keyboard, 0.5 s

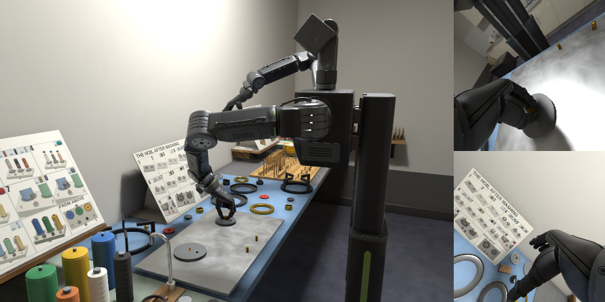R 33 187 1558, 0 100 0, -93 0 36, 81, tips 13 -10 103, 18 89 104, 3 89 105, -11 90 102, -24 88 86. L -7 520 1212, 0 100 0, -100 0 1, 7, tips 14 -30 104, 20 -48 104, 5 -50 105, -9 -35 47, -18 -35 43. Base. Camera 555, 0 21 98, 100 0 0

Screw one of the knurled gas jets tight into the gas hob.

L> d2 w1 q19 z7 thumb 2 17 5 index 1 -10 2 middle 0 -10 3
